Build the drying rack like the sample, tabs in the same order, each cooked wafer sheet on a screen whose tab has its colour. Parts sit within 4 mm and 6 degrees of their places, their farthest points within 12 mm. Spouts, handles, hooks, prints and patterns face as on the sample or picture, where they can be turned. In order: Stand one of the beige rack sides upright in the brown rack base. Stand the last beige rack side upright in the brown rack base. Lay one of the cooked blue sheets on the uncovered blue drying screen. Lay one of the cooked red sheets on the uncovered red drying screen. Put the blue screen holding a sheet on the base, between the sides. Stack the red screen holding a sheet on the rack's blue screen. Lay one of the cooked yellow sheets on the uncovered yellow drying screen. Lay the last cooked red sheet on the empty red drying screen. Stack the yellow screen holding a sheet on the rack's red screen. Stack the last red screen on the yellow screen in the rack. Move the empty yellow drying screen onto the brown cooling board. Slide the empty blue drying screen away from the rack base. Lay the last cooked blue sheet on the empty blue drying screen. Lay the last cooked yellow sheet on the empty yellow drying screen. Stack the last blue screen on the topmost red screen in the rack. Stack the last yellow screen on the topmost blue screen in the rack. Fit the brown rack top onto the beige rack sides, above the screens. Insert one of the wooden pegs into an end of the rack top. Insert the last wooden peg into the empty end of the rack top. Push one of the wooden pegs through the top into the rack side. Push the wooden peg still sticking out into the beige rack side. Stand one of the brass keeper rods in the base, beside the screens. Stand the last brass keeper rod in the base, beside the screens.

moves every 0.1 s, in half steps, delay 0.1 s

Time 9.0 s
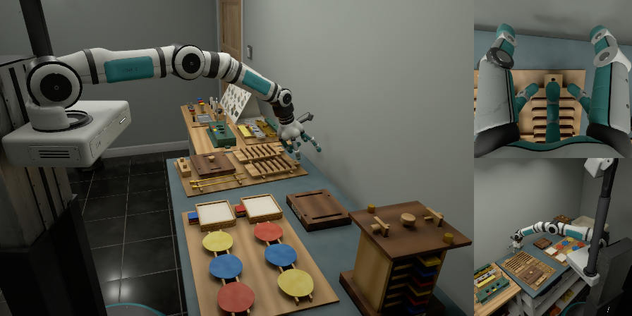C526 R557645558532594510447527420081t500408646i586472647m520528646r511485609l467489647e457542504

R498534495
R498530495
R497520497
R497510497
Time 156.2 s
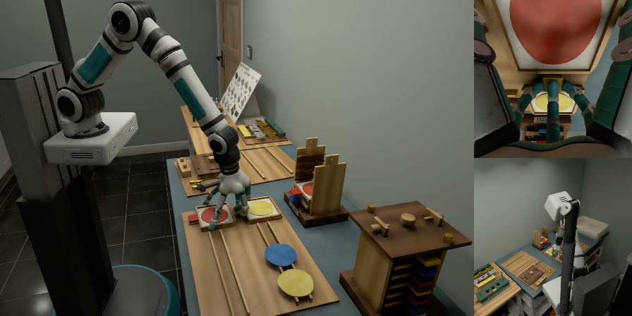C526 R497654472517599503563487576086t500375623i611464630m514516646r505494632l480491646e426514495

hold
hold
R497484501501500498500
R497470501502500494500
R498464499502500494500
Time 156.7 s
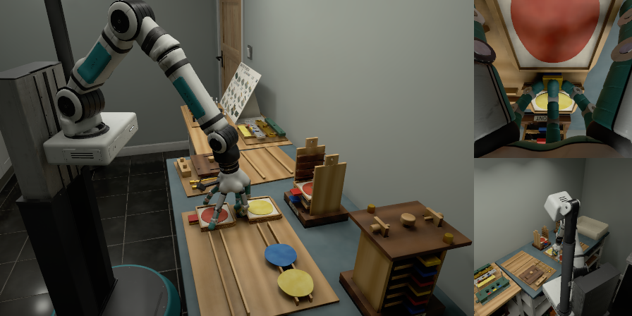C526 R497652473518598504563486576086t500375623i611464630m514516646r505494632l480491646e425513495

R498468499502500494500r499501501
R498482499r498501502
R498492499r498501503
Rr497501504
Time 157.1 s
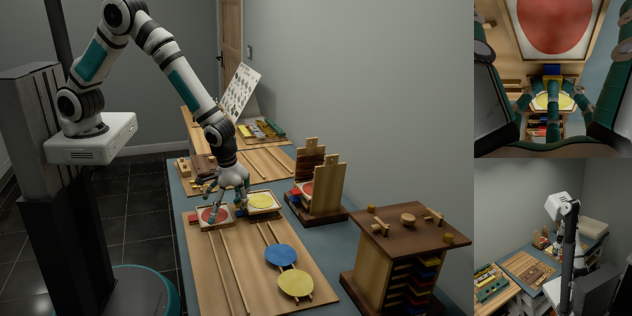C526 R497647473521598505563483576086t500375623i611464630m514516646r504494632l480491646e421510496

Rr497502504
R498496499
R498484499
R503470497499500502500
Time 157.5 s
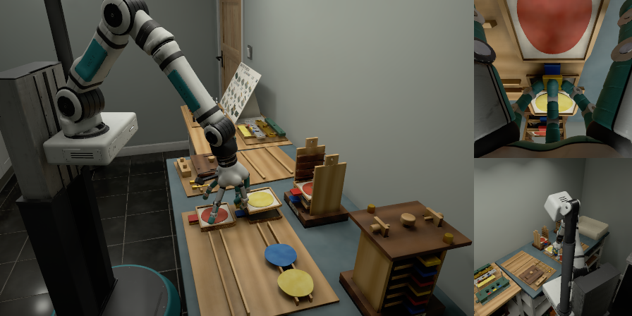C526 R497646473520598505563483576086t500375623i611464630m514516646r504494634l479491646e421509496

R514458492
R525452486499500502500
R534446479499500502500
R538444478499500502500
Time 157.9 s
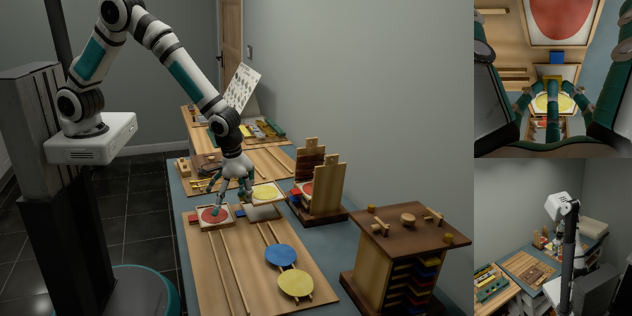C526 R501637470519598504563485576086t500375623i611464630m514516646r504494634l479491646e419508497

R541458488499500502500
R543478499
R539494504
R530500505
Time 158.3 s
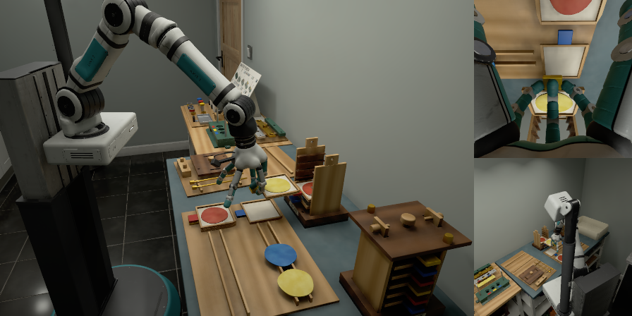C526 R511630469518598504563486576086t500375623i611464630m514516646r504494634l479491646e421509497

R514500503
hold
hold
hold
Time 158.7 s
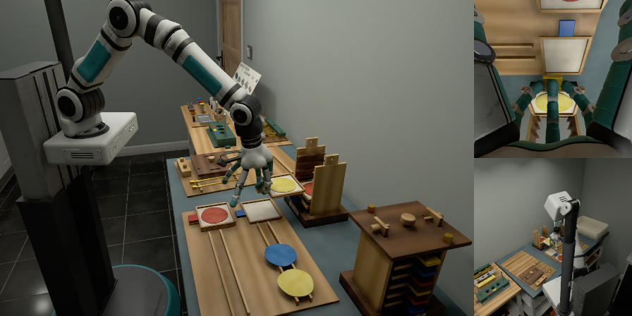C526 R513631469518598504563486576086t500375623i611464630m514516646r504494634l479491647e424511497

R500500500499500504500
R502498501497500507500
R502498501
hold
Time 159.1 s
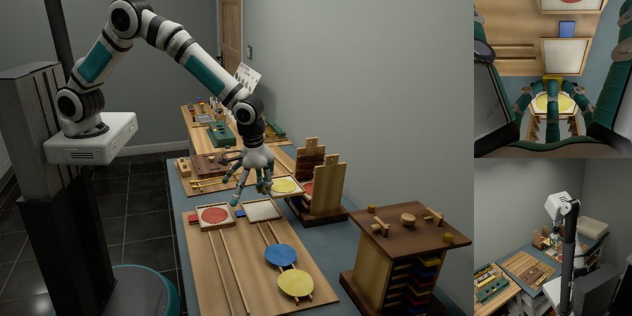C526 R514631469515599503564488576086t500375623i611464630m514516646r504494634l479491647e425512497

hold
R509496504
R523496507
R533498508498500499500
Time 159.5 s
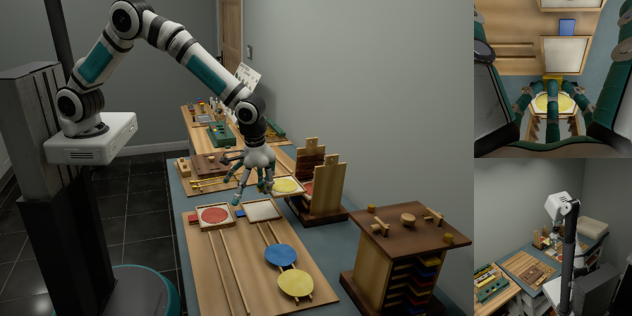C526 R516630470514599502564489576086t500375623i611464630m514516646r504494634l479491647e426513498

R533500508
R539498511
R547498512
R557498513
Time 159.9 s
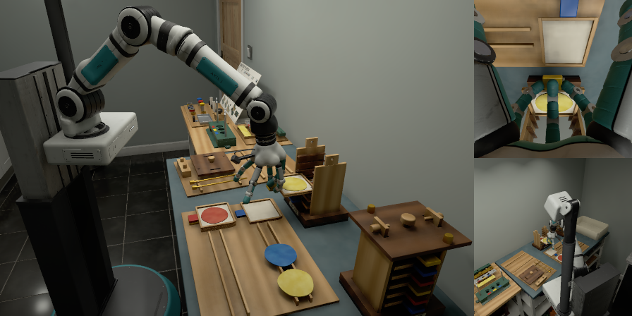C526 R524631472514599502564489576086t500375623i611464630m514516646r504494634l479491646e430517498

R563500514
R563500516
R555500513
R538502508
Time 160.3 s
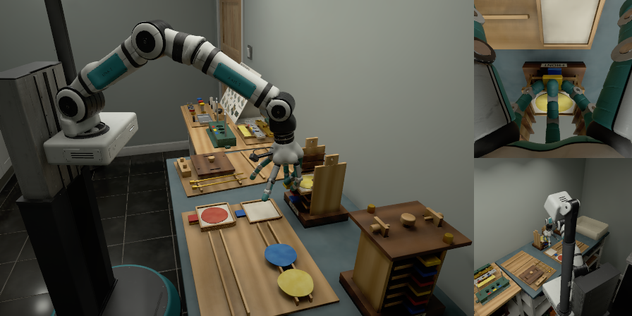C526 R536631475514599502564490576086t500375623i611464630m514516646r504494634l479491647e438526499

R521504506
R507502503
hold
R498498499
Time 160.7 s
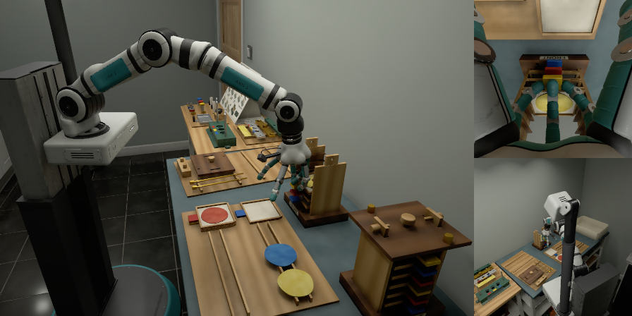C526 R542632476514599502564490576086t500375623i611464630m514516646r504494634l479491647e441531500

hold
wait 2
R500496500
hold
R500498500
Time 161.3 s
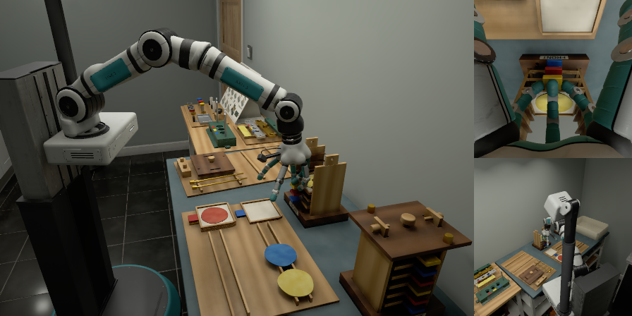C526 R542632476515599502564489576086t500375623i611464630m514516646r504494634l479491647e442531500

hold
hold
hold
Rm505507499r503498495l492498499
Rm505506499l493498499
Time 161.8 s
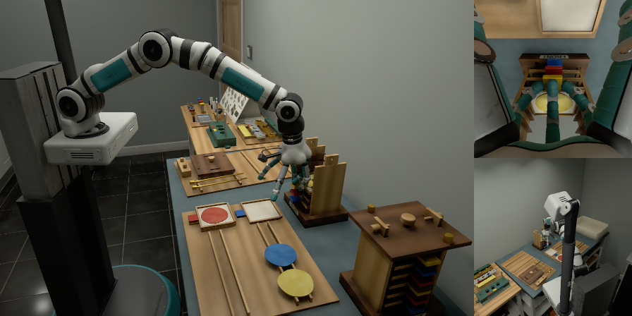C526 R543632476514599502564489576086t500375623i611464630m514516646r504494634l479491647e442532500

Rm504506499r503499495l493498499
Rm503505501r501499497l494498500
Rm500502501r500500499l498500501
Rm498501501r499500501l500501501
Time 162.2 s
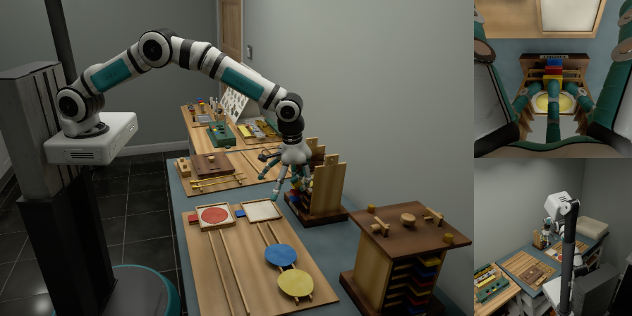C526 R543632476515599502564489576093t500375623i611464630m519522645r507492628l472489645e442532500

Rm498500501l502502501
hold
hold
R482488495m499500500
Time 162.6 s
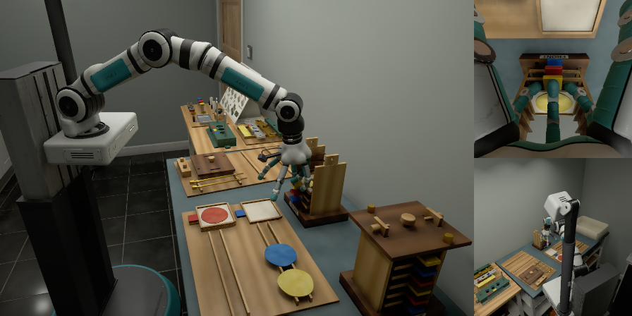C526 R543632476515599502564489576093t500375623i611464630m518523646r506492629l473491647e442532500

R463478490
R438478478
R415490470503498499500
R397510460504498500500
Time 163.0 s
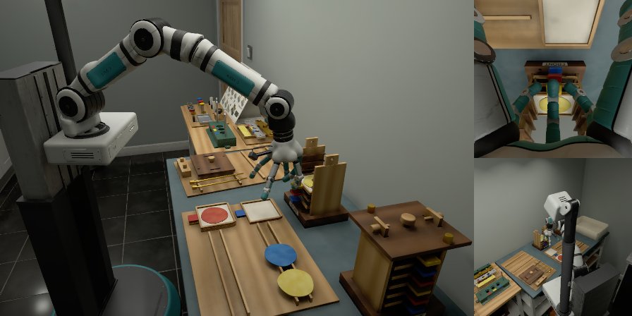C526 R533629473515599502564489576093t500375623i611464630m517523646r506492629l473491646e437525499

R387528459504498500500
R383536465504498500500
R380534473
R377532480
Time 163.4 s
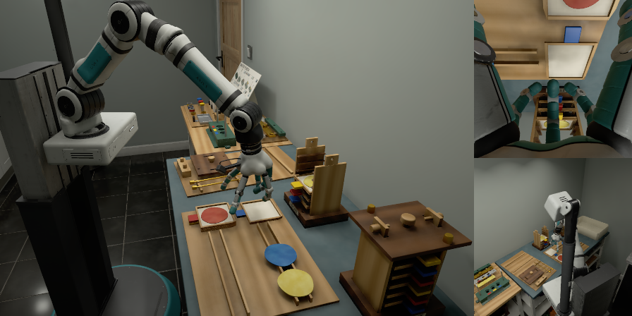C526 R513634466516599505562486577093t500375623i611464630m517523646r506492629l473491646e425513495

R375530486500500500500
R374528492
R376526499497502501500
R382524506
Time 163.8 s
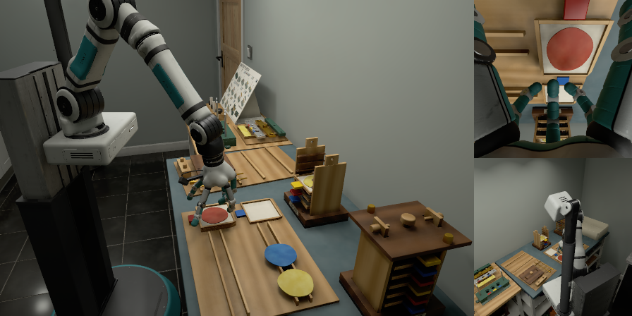C526 R486641462517598506562485577093t500375623i611464630m517523646r506492629l473491646e414505493

R391520510
R417514509
R444508506497502501500
R471504504
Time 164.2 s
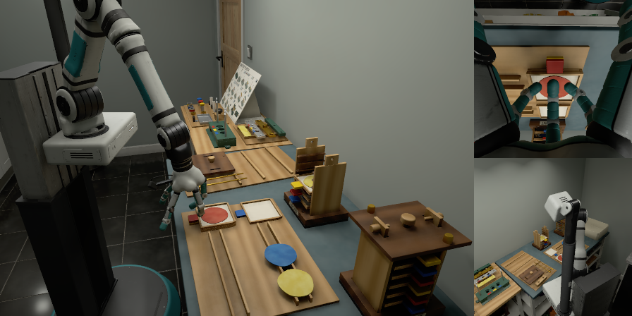C526 R463646464517599504563486576093t500375623i611464630m517523646r506492629l473491646e405500493

R489500502499500502500
hold
hold
R500518500
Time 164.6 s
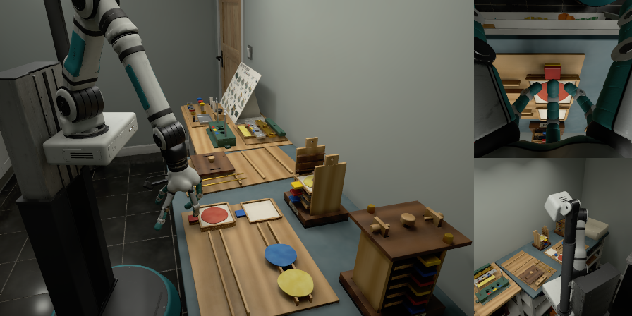C526 R460646464516599503563487576093t500375623i611464630m517523646r506492629l473491646e404499494

R500534500
R501536498
R499526497
R498514499
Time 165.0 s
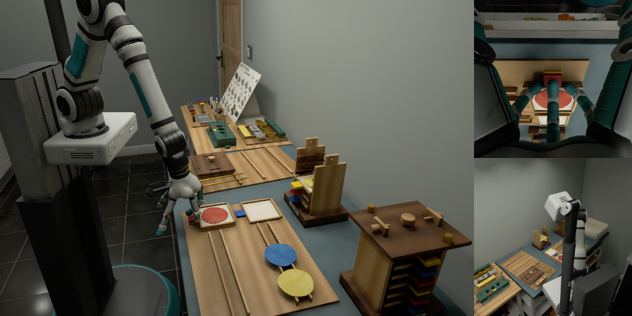C526 R461652464516599503563487576093t500375623i611464630m517523646r506492629l473491646e408502491

hold
hold
hold
Rm495494501r498502504l507503501
Rm493490497l511504497
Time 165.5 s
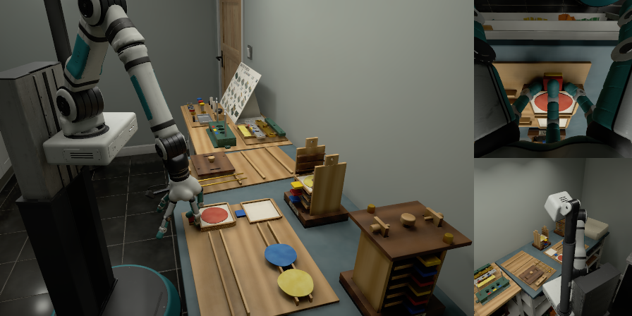C526 R461654464516599503563487576092t500375623i611464630m517523646r506492629l473491647e409503490

Rm493490496l512504496
Rm491488493l515505493
Rm490488492l515507492
Rr499501501
